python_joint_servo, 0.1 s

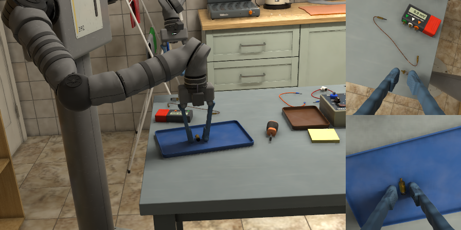R joints 54 33 -56 92 105 -126 -26, 555 -200 19, 0 0 -100, 89 46 0, 26. L joints 100 55 -113 140 -125 66 -173, 371 127 108, 16 -32 -93, -89 -45 0, 17. Camera 948 -1317 582, -36 85 -38, 93 36 -7
right.servo_j([0.938, 0.580, -0.986, 1.600, 1.826, -2.199, -0.455])
right.gripper.move(0.026)
left.servo_j([1.751, 0.961, -1.981, 2.446, -2.181, 1.156, -3.012])
left.gripper.move(0.017)

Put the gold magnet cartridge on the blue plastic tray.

right.servo_j([0.958, 0.587, -0.993, 1.610, 1.855, -2.215, -0.435])
